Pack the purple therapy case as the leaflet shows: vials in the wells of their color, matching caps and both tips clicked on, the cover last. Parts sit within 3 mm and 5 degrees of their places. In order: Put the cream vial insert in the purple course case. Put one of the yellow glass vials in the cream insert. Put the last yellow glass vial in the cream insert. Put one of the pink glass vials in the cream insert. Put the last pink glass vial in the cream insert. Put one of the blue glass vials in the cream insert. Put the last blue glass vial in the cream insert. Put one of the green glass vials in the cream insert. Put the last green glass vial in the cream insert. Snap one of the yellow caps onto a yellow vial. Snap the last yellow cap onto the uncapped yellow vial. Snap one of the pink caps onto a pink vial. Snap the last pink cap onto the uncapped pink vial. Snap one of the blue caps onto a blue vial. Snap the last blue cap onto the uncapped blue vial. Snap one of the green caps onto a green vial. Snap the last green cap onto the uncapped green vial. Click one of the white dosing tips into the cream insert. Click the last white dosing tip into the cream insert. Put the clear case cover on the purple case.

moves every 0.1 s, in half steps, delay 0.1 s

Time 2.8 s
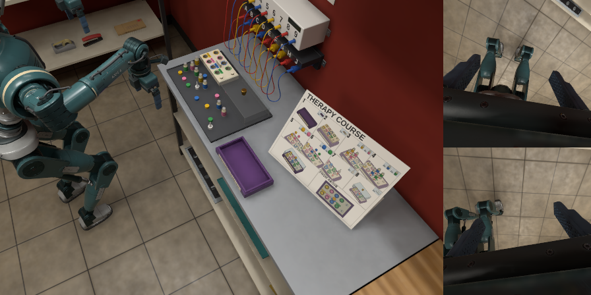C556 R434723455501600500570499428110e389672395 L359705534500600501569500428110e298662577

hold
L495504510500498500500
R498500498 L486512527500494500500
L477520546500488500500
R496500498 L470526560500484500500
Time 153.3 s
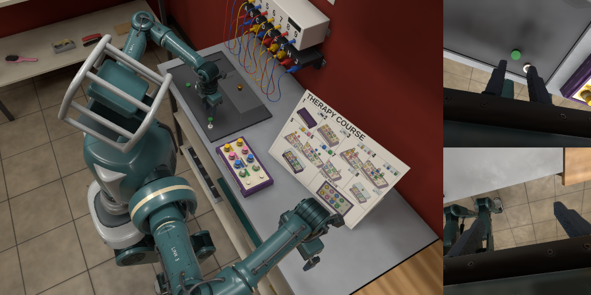C556 R548723320501600500545499411110e488674275 L488765475501600500561500421033e428692516

hold
hold
L500516500
L500534500e508504500
L500548500
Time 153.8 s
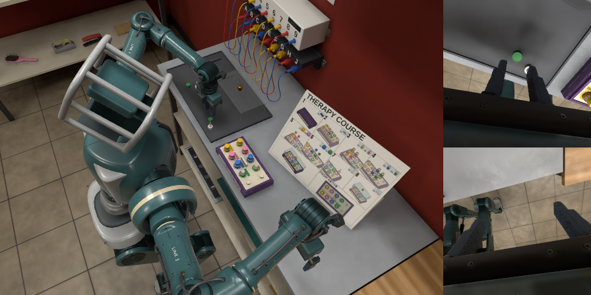C556 R548723320501600500545499411110e488674275 L488766476501600501561500421033e427693517

L502550500
L500544498
L500532498500500500480
L500518500
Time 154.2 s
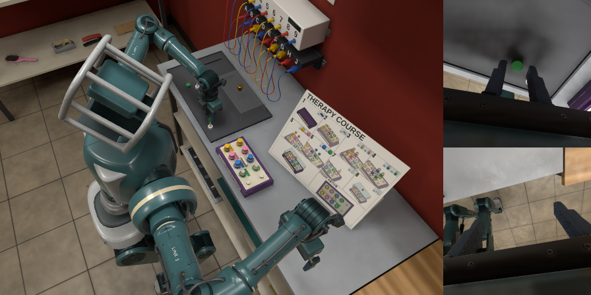C556 R548723320501600500545499411110e488674275 L488776475501600501561500421033e430696517

L500510500
hold
hold
L502488500500500500490
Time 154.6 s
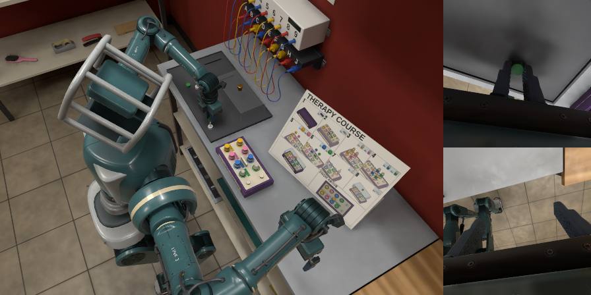C556 R548723320501600500545499411110e488674275 L488778475501600501561500421019e431697517

L504472496500502500490
L511452485500504500490
L516440473500504500500
L531436454500506500500
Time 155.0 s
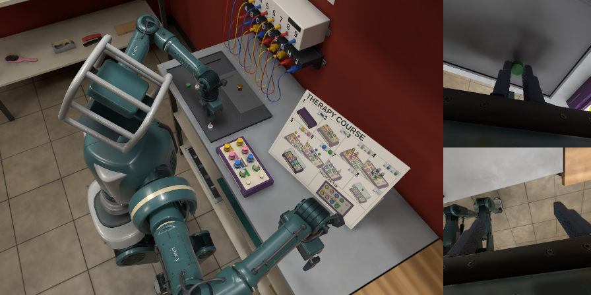C556 R548723320501600500545499411110e488674275 L489773474501600501560500420019e431695516

L542440439498506500500e560460468
L552450427498506502500
L557460420500504500500
L557472416500504500500
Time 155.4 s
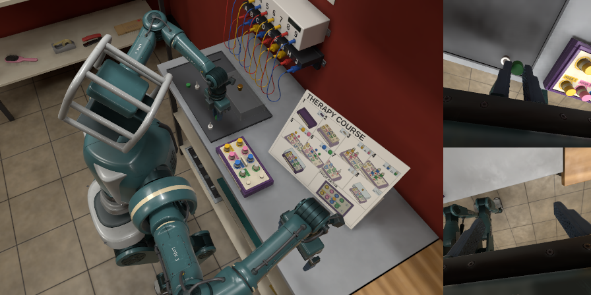C556 R548723320501600499545499411110e488674275 L497761462500600501557500418019e442688510

L559480416500506500500
L559488414500506498500
L559494414500506498500e574494431
L561498414e570498428
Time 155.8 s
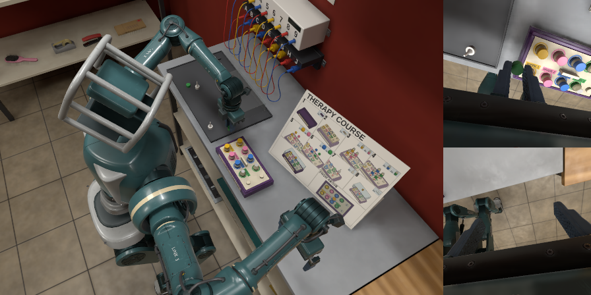C556 R548723320501600499545499411110e488674275 L510756444500600501554501416019e460685498

L561504414498504500500e565506424
L559510414498506500500
L557516418500506498500
L550520429500506498500
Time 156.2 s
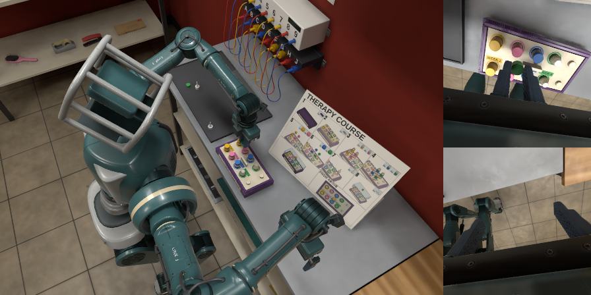C556 R548723320501600499545499411110e488675275 L522757426500600501551501414019e474686482

L540522441500506498500
L530522460
L520518475500504498500
L509512487
